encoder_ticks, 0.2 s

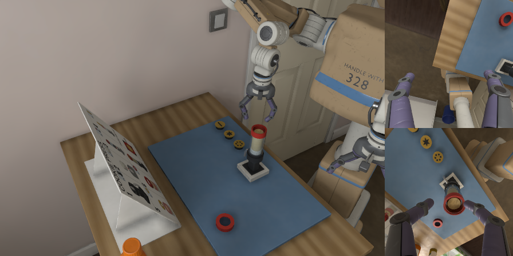R joints 132 46 -126 134 -68 17 55, 293 -300 269, 0 0 -100, -47 88 0, 56, tips 0 -36 146, 0 36 146. L joints 127 -5 -124 75 -62 45 -100, 427 79 328, 0 0 -100, 0 -100 0, 126, tips 0 75 146, 0 -74 147. Torso joints 742. Base. Camera 1100 98 978, -57 -50 -65, -64 76 -2
3555,2570,614,3578,1277,2245,2673,56,0,-36,146,0,36,146,3493,1987,632,2906,1342,2557,915,126,0,75,146,0,-74,147,742,0,0,2048

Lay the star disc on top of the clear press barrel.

3571,2691,558,3626,1235,2193,2594,56,0,-36,146,0,36,146,3492,1986,631,2905,1342,2557,915,126,0,75,146,0,-74,147,742,0,0,2048
